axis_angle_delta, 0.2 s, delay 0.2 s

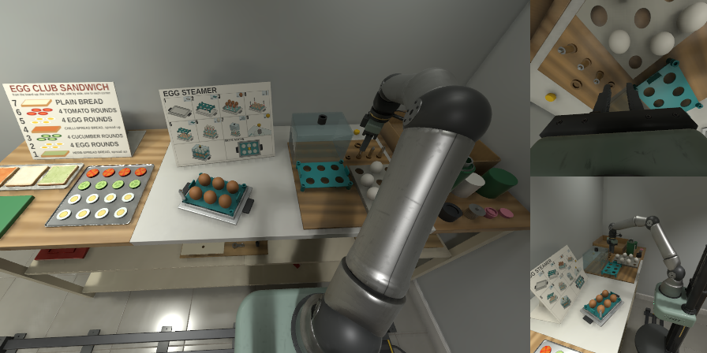R 588 -256 118, 0 2 -100, -81 59 1, 28. Base. Head -2 49. Camera 10 147 626, 65 -3 -76, -4 -100 0

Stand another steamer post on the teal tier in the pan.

position: 4.1 -2.7 -2.1; rotation: -0.67 0.00 -0.74 1.8
head: -0.2 0.0
